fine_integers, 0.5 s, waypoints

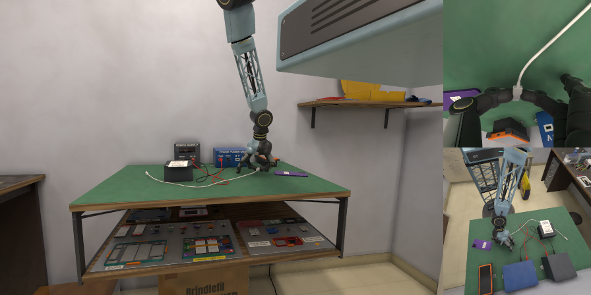R 748 -119 842, 30 -18 -94, 67 74 8, 10, tips 0 -19 158, 30 94 176, 0 15 161, -30 94 176. Camera -81 423 1076, 92 -38 -12, -38 -92 1
74848,-11853,84213,10153,25926,-785,1036,0,-1884,15769,3034,9424,17632,0,1482,16061,-3034,9442,17611

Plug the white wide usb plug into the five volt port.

74102,-11926,82278,10610,25751,-875,0,0,-1184,15458,3034,9435,17623,0,224,15382,-3034,9455,17601
